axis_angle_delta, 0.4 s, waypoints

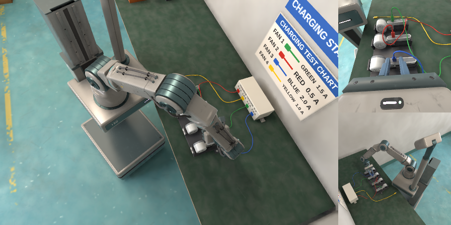R 444 261 75, -72 25 -64, 34 94 -1, 24. Base. Camera 592 -161 991, -30 32 -90, 65 76 6

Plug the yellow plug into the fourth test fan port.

position: 1.2 -0.8 3.7; rotation: -0.76 -0.33 -0.56 5.4
base: 0.0 0.0 0.0
